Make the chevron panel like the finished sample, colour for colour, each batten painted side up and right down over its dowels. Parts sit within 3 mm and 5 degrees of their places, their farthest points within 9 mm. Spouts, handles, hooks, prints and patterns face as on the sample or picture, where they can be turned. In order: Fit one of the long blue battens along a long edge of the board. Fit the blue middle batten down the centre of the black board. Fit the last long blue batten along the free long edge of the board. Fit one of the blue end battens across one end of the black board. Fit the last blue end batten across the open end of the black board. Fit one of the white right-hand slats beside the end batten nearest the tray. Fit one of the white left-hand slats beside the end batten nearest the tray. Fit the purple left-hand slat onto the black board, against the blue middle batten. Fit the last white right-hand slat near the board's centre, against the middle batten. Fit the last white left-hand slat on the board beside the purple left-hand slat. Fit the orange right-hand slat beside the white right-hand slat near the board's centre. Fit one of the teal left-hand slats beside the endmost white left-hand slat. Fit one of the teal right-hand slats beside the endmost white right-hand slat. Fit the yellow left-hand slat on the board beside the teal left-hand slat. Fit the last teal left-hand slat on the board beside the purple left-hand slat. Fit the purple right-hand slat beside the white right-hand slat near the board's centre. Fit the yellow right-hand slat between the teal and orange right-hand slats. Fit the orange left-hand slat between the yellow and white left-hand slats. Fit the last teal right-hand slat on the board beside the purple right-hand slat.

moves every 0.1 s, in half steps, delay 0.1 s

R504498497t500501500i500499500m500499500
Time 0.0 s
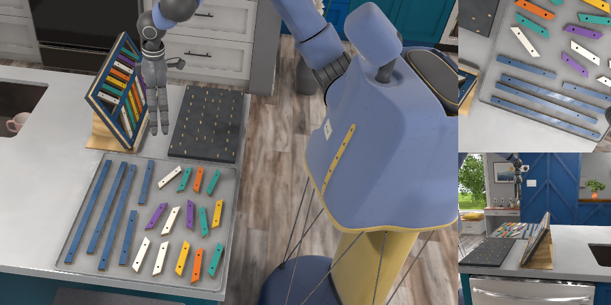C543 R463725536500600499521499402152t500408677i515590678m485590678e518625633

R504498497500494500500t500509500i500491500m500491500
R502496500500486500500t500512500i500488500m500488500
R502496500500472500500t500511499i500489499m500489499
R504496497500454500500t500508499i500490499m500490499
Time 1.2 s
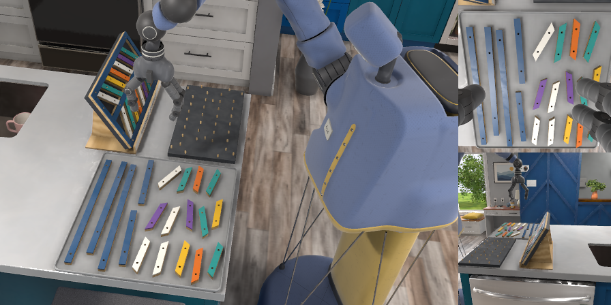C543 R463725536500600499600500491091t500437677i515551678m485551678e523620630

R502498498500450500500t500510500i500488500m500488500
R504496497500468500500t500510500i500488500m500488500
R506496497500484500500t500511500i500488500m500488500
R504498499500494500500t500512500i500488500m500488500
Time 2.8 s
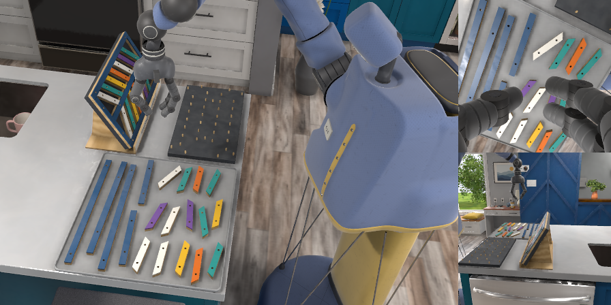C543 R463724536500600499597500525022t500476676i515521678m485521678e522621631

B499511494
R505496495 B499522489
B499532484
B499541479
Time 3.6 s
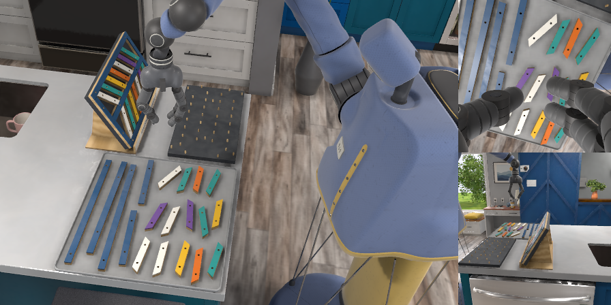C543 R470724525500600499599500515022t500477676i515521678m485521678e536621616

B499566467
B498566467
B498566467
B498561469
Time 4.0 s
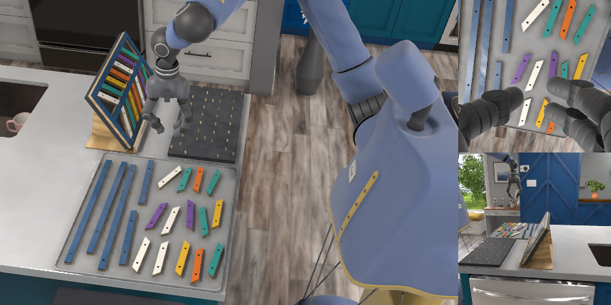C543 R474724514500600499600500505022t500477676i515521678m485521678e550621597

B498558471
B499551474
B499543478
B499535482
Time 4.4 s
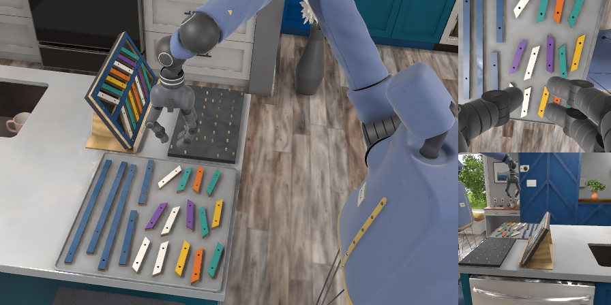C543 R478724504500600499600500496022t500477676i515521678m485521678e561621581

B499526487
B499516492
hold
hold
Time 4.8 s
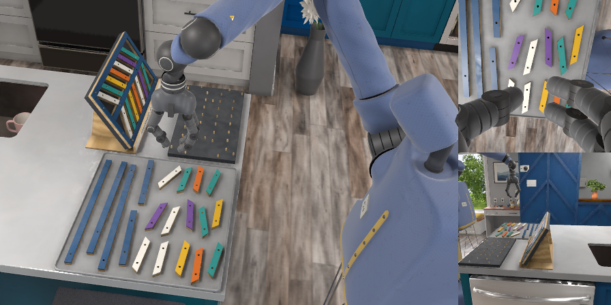C543 R479724500500600499600500493022t500477676i515521678m485521678e566621572

hold
hold
hold
R503498494
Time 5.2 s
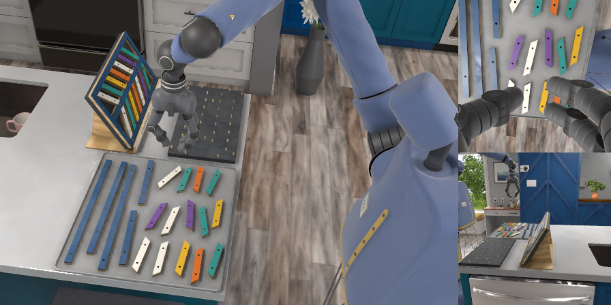C543 R479724501500600499600500493022t500477676i515521678m485521678e566621572

hold
Re494500506
hold
Re490494506
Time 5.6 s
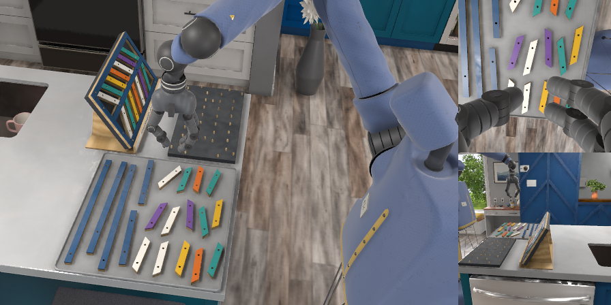C543 R479724501500600499600500493022t500477676i515521678m485521678e565621572

Re488492507
Re487488510
Re485488511
Re485486511
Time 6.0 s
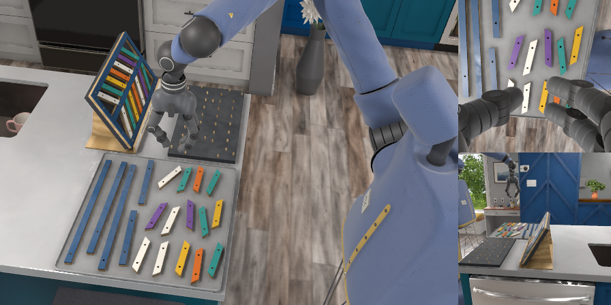C543 R479724501500600499600500493022t500477676i515521678m485521678e564618573

R503500498e483486510
Re481484511
Re481482511
Re481482511
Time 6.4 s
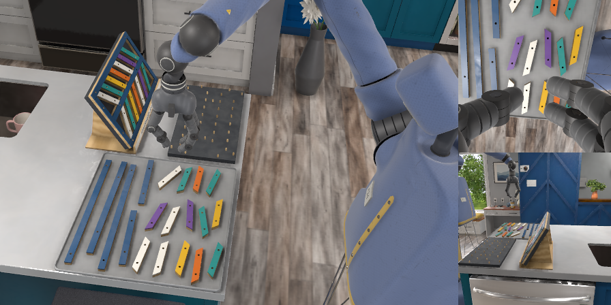C543 R479724501500600499600500493022t500477676i515521678m485521678e560614575

Re481482511
Re481482511
Re480482509
Re480482509
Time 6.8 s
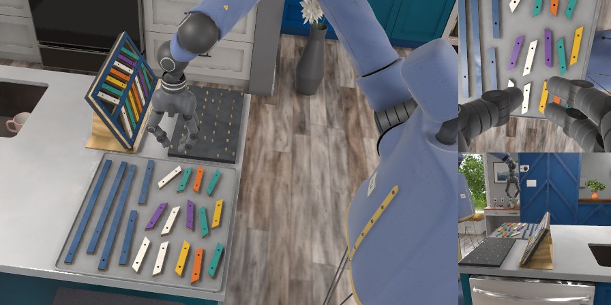C543 R479725501500600499600500493022t500477676i515521678m485521678e557609576

Re480482509
Re480482509
Re479482507
Re481482506
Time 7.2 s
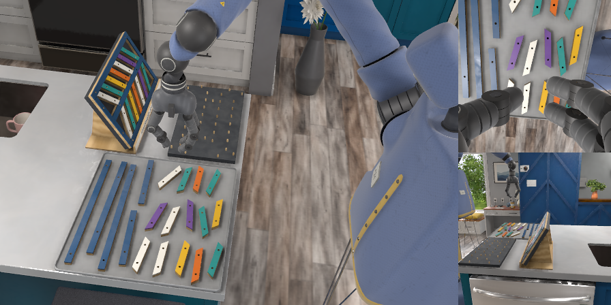C543 R479725501500600499600500493022t500477676i515521678m485521678e553604578

Re481482506
Re481482506
R503496498e481482506
Re481484506
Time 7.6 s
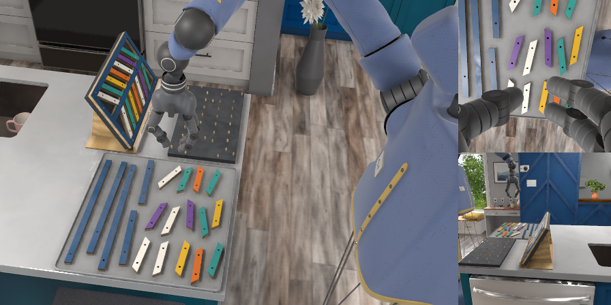C543 R479724501500600499600500492022t500477676i515521678m485521678e549599578

Re481484506
Re481484504
Re484488504
Re489492504
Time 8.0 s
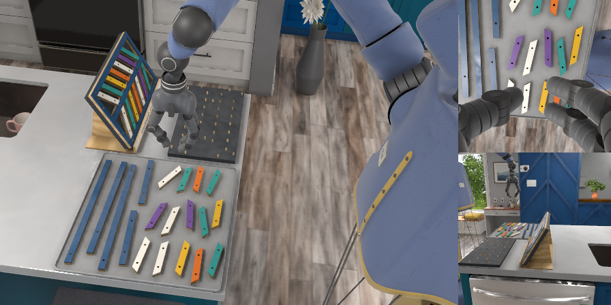C543 R479724501500600499600500493022t500477676i515521678m485521678e545594579

Re491494505
R504494495
Re493498504
hold
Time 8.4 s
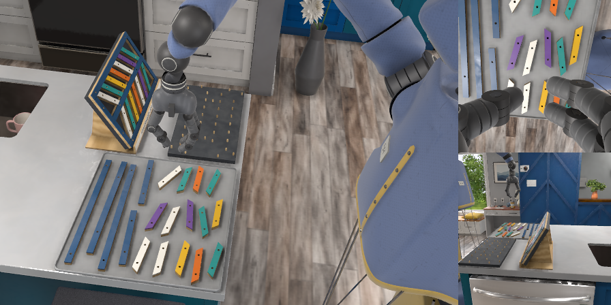C543 R479724501500600499600500492022t500477676i515521678m485521678e543592579

hold
hold
hold
hold
R490496499e487522510
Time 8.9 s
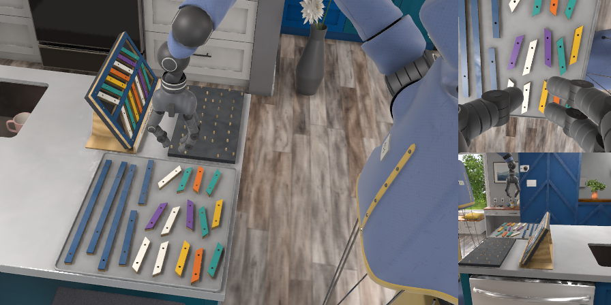C543 R479724501500600499600500492022t500477676i515521678m485521678e543592579

R475496500e476538514
R454498503e472532500
R433498504e470520480
R417498503e466516464
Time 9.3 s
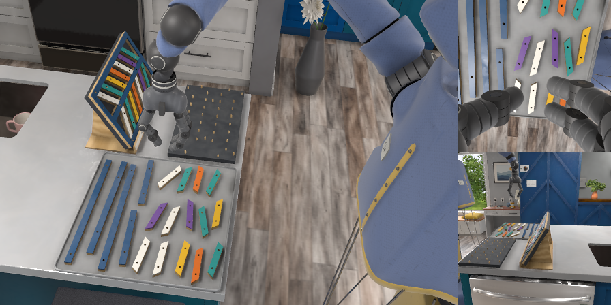C543 R471724502500600499600500493022t500477676i515521678m485521678e539597580

R408500504e455534470
R411514505501500502500e447556479
R422536505
R434562505
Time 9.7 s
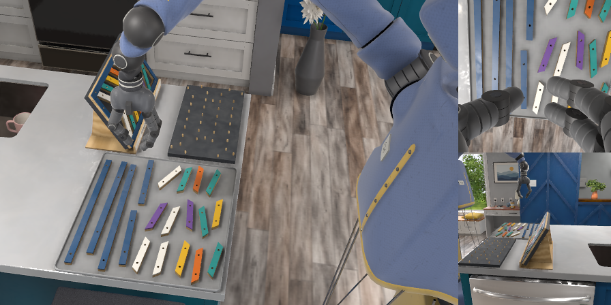C543 R451727503501600499600499493022t500477676i515521678m485521678e530603574

R445580504
R457592501e448588493
R468598500501500502500e451594498
R478604501
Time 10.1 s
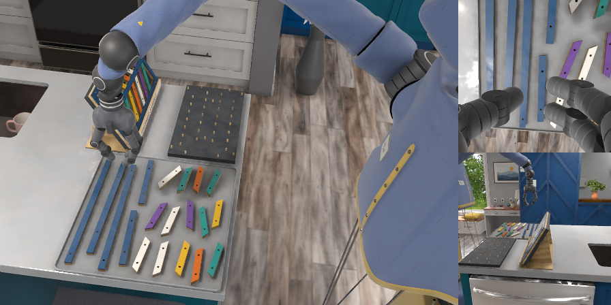C543 R438746504501600499600499493022t500477676i515521678m485521678e519618569

R483602498
R490596499502500503500
R495590498
R497572499e480572505
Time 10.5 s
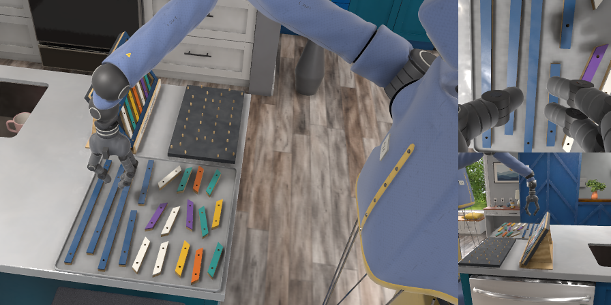C543 R434768505501600500600499492022t500477676i515521678m485521678e512634568

R501556497e485568511
R503540498
R503522498
R503508498
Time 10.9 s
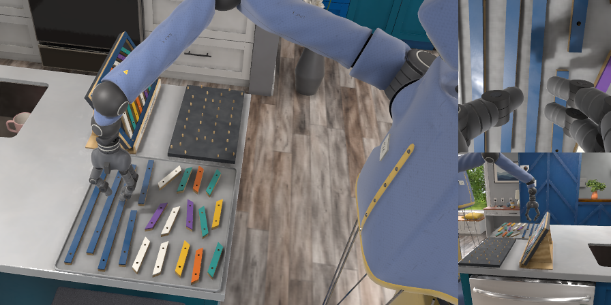C543 R434780505500600500600500492022t500477676i515521678m485521678e509646569

R502500496
hold
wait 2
R502496499
hold
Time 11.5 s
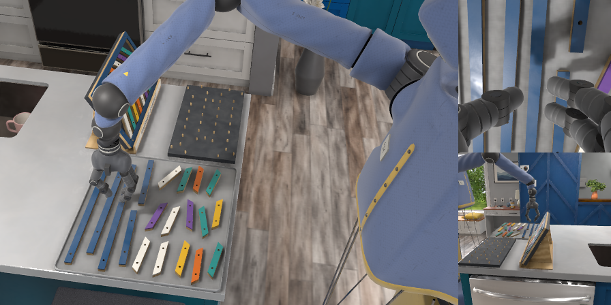C543 R434781505500600500600500492022t500477676i515521678m485521678e508647569

R502496499
R502496499
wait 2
R502512499
R503526498
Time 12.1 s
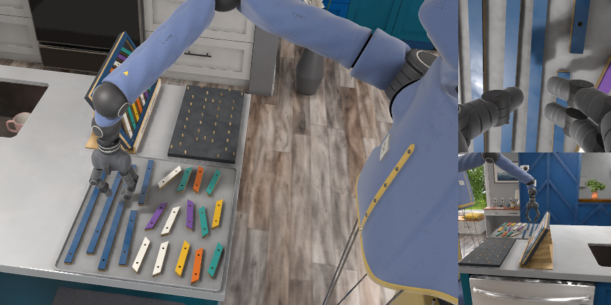C543 R433781505500600500600500492022t500477676i515521678m485521678e508646569

R502534496
R502532496
R502532496
R502530496
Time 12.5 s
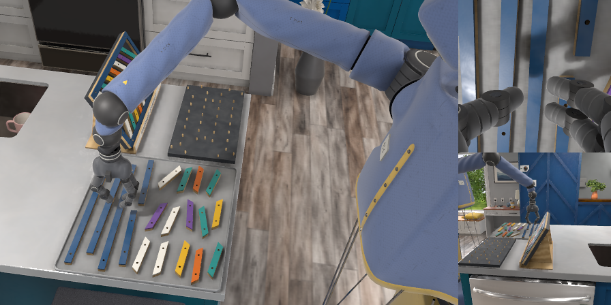C543 R433789505500600500600500492022t500477676i515521678m485521678e507651568

R505532497
R503530498
R502528499
R503526498
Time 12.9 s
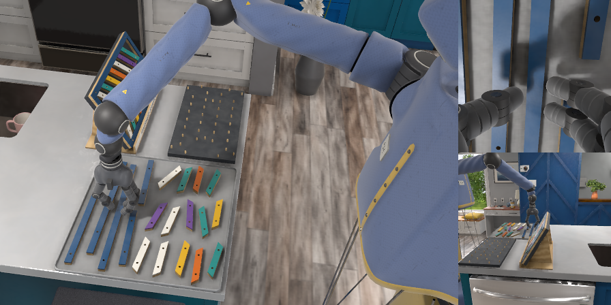C543 R434797505500600500600500492022t500477676i515521678m485521678e506656568

R502524496
R501518497
R503510498
R503506498
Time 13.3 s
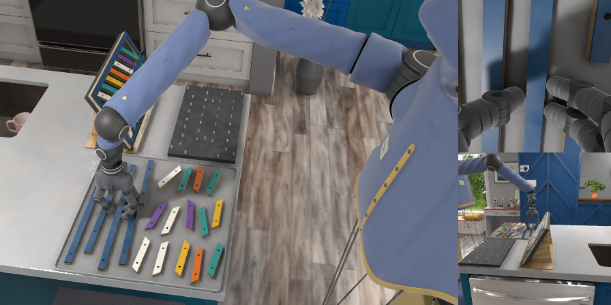C543 R434801505500600500600500492021t500478676i515522678m485522678e505660567

Rt500499501
hold
Rt500503501i500496500m500496500
R503502498t500504500i500495500
R503500498t500505500m500495500
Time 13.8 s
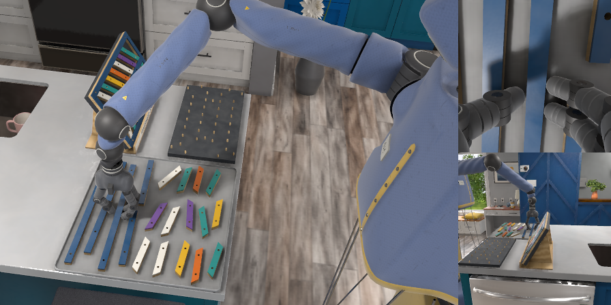C543 R434801505499600500600501492019t500478677i515520678m485521678e505660567

Rt500501500i500499500m500495500
Rt500503499i500497499m500498499
R505500497t500509496i500493497m500494497
Rt500514494i500490496m500491496
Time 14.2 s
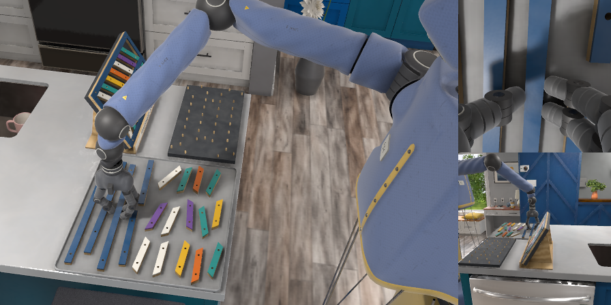C543 R433801505499600500600501492016t500479677i515518678m485518678e505660567

Rt500514494i500490496
Rt500513495m500491497
hold
hold
R503486498e499492494
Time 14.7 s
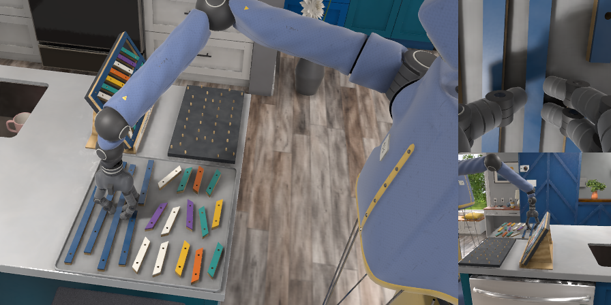C543 R434801505500600500600500492014t500481676i515517678m485517678e505660567

R504472500
R509454511
R519444529
R537448553499502498500
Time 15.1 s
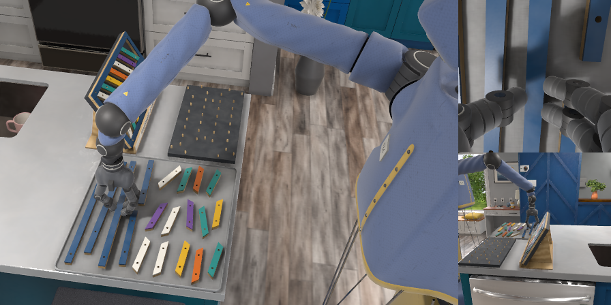C543 R435796506500600500600500492014t500481676i515517678m485518678e507656569

R549460574
R554476587e547498586
R554486591e553514594
R552494592
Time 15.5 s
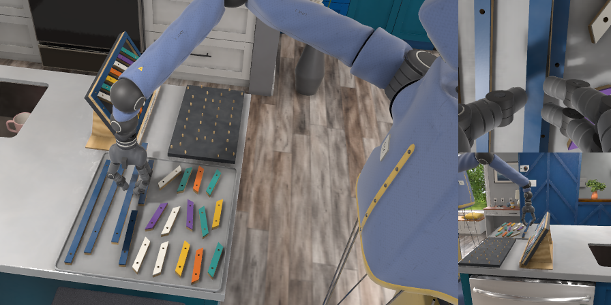C543 R444787521500600500600500492014t500481676i515517678m485518678e516650586

R552498595
R548496592
R545496596502502499500
R543496595e561516571
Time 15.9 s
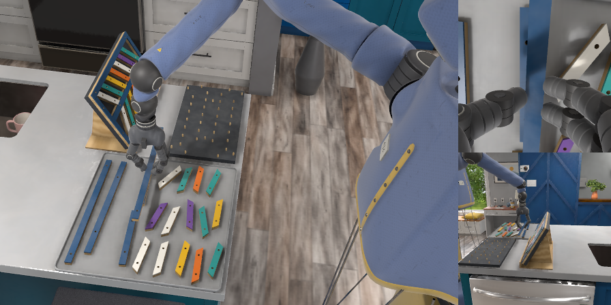C543 R455787543500600500600500491014t500481676i515517678m485518678e530651605

R539496597e564530572
R537498601e564524565
R535498602e565510558
R531496600e560504549
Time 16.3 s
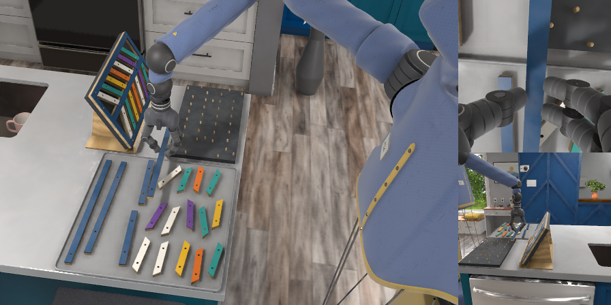C543 R463787563500600500600500491014t500481676i515517678m485518678e545655621

R528494602e557504544
R524496604e555508540
R522498603500502500500e555524540
R517496603e554532538
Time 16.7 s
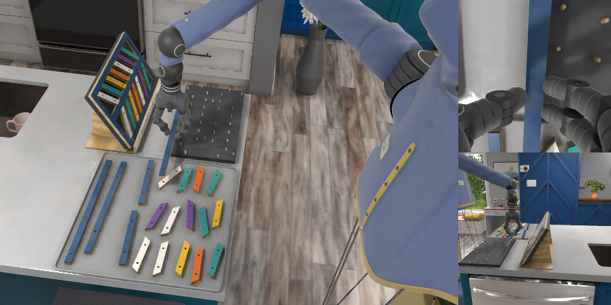C543 R470787589500600500600500491014t500481676i515517678m485518678e559655631

R515496604
R512498599
R508500587
R506502572
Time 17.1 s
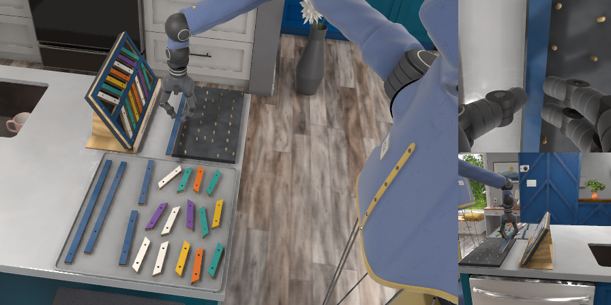C543 R473787613500600499599500490014t500481676i515517678m485518678e570660639

R507504556
R505506534
R504508516
R503504505
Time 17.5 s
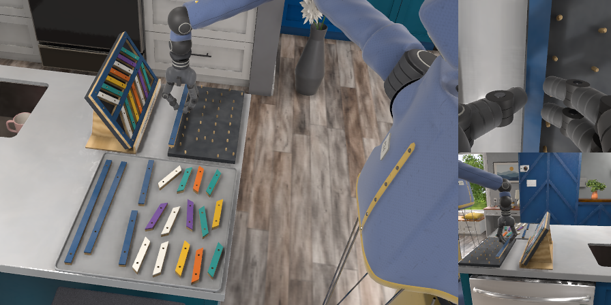C543 R474789626500600499599500490014t500481676i515517678m485518678e574662641

hold
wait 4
R502496496
hold
hold
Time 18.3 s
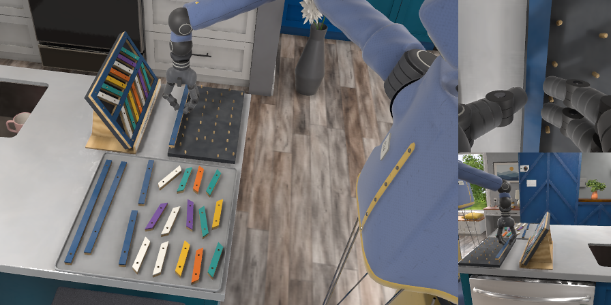C543 R474790627500600500599500490014t500481676i515517678m485518678e574662641

hold
R499502498500502500500
R497508499
R496510500503502501500
R497508499
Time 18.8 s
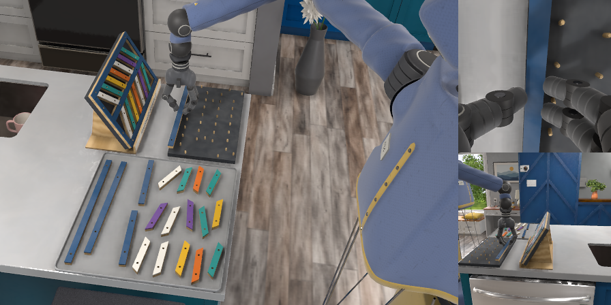C543 R473792627500600500599500489014t500481676i515517678m485518678e573663641

R499504498
Re491502496
hold
hold
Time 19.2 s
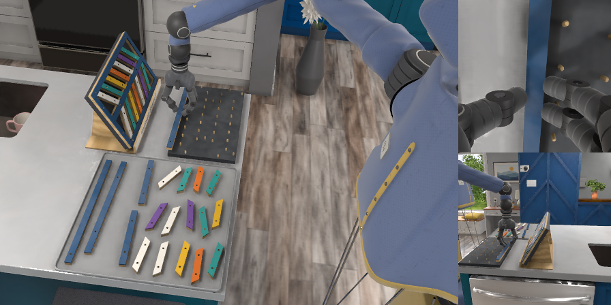C543 R472793627500600501599500488014t500481676i515517678m485518678e572663640

hold
R502498496500498500500
R502500496
R503502498
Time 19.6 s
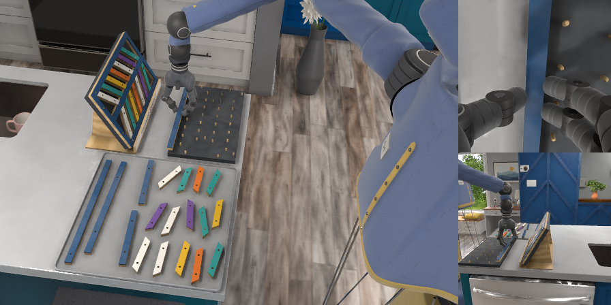C543 R473794627500600501599500489014t500481676i515517678m485518678e572663640

R503502498
R502504496
R501506497
R501508497
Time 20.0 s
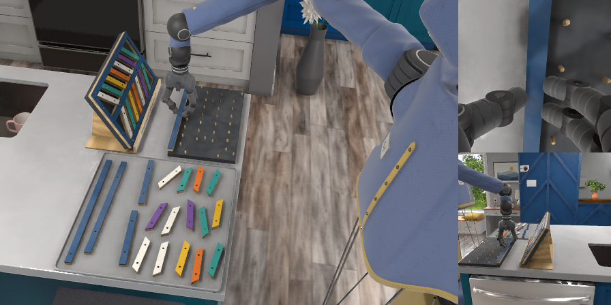C543 R473795627500600501599500489014t500481676i515517678m485518678e571664640

Re495518498
hold
hold
hold
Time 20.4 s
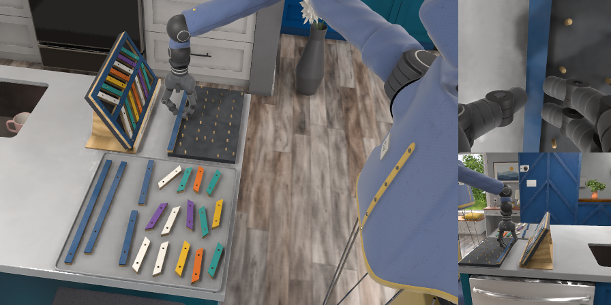C543 R473797627500600501599500489014t500481676i515517678m485518678e571666640

Rt500509497i500493497m500492497
Rt500503499i500497499m500497499
Rt500499500i500501500m500501500
Rt500498500i500502500m500502500
Rt500497500i500503500m500504500
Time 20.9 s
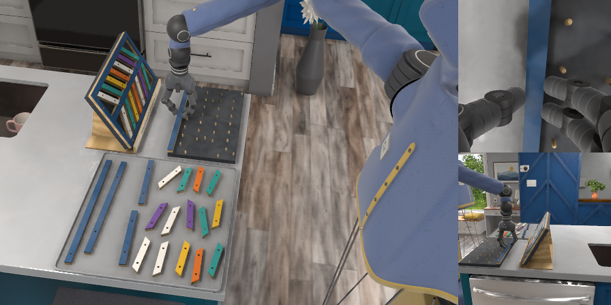C543 R473797627500600501599500489016t500479676i515518678m485518678e571666640

R503498498i500503500
hold
Rm500504501
R503494498m500505501
R502478496m500506502
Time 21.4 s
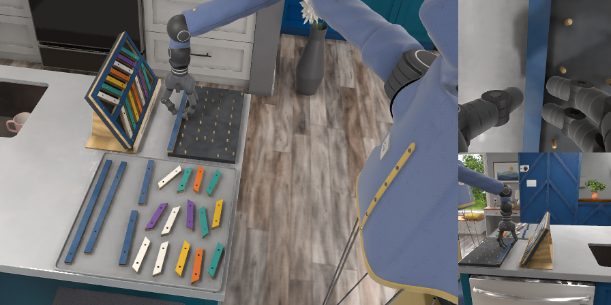C543 R473797627500600501599500489021t500477676i515522678m485518677e571666640

R499462498
R484466500i500501500
R470482501t500499500m500500499
R469496499i500501500m500499499
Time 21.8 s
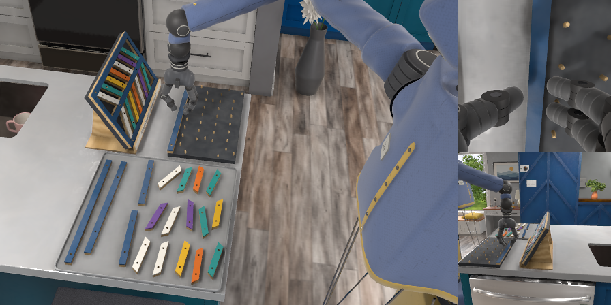C543 R471791628500600501599500489024t500477676i515522678m485524679e571664640

R483502498
R497510499t500499500
R503514498498500501500
R503514498
